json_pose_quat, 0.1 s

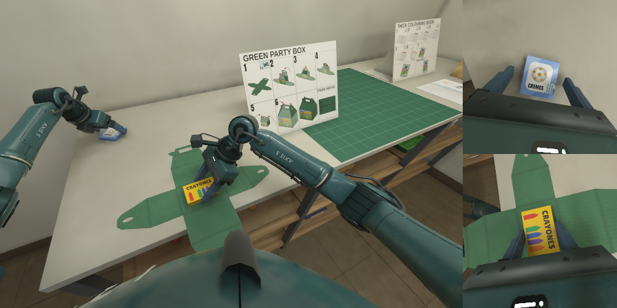R 392 93 882, -26 52 -81, 90 44 0, 59. L 641 484 886, 51 -5 -86, -9 -100 0, 100. Base. Head 2 45. Camera 110 3 1300, 71 2 -71, 3 -100 0
{"right": {"position": [0.392, 0.093, 0.882], "rotation": [0.261, -0.504, -0.808, -0.162], "gripper": 0.059}, "left": {"position": [0.641, 0.484, 0.886], "rotation": [0.011, 0.963, -0.046, 0.264], "gripper": 0.100}, "base": [0.000, 0.000, 0.000], "head": [0.032, 0.785]}

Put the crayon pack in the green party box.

{"right": {"position": [0.392, 0.093, 0.880], "rotation": [0.260, -0.504, -0.808, -0.161], "gripper": 0.076}, "left": {"position": [0.642, 0.483, 0.880], "rotation": [0.011, 0.963, -0.046, 0.265]}}
